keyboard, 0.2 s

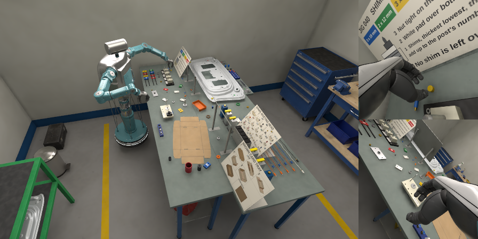R -345 1217 1547, -1 100 0, 83 1 56, 45, tips 15 17 125, 24 76 125, 6 77 125. L -119 1407 2566, 0 100 0, -80 -1 -60, 26, tips 15 -26 124, 24 -68 125, 6 -67 125. Base. Camera 1466, 0 69 73, 100 0 0

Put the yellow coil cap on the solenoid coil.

L> d1 f10
